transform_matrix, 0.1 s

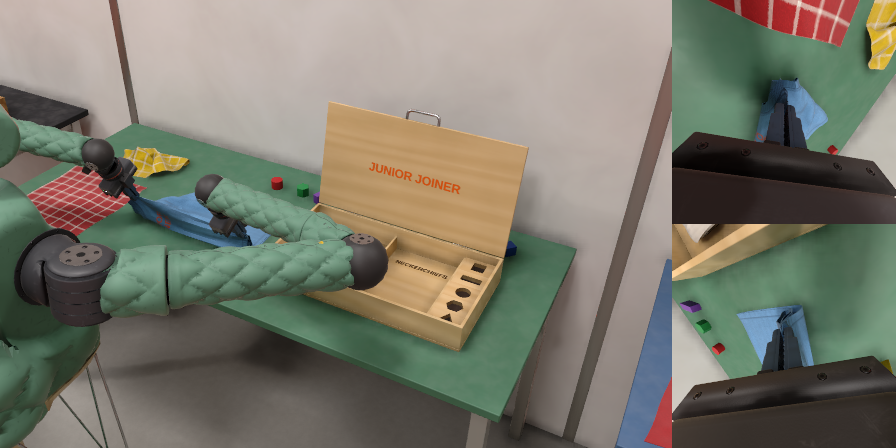R 662 -127 84, 47 2 -88, -88 -4 -47, 3. L 645 267 85, 46 2 -89, 88 4 47, 3. Base. Camera -528 -1178 1172, 70 44 -56, 53 -85 0
right matrix: 0.043 -0.884 0.466 0.662 -0.999 -0.037 0.022 -0.127 -0.002 -0.467 -0.884 0.084; gripper: 0.003
left matrix: -0.042 0.884 0.465 0.645 0.999 0.038 0.017 0.267 -0.003 0.465 -0.885 0.085; gripper: 0.003
base: 0.000 0.000 0.000

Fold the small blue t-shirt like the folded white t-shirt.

right matrix: 0.043 -0.865 0.500 0.641 -0.999 -0.037 0.022 -0.128 -0.001 -0.500 -0.866 0.062; gripper: 0.004
left matrix: -0.042 0.870 0.491 0.623 0.999 0.037 0.021 0.266 0.000 0.492 -0.871 0.062; gripper: 0.004
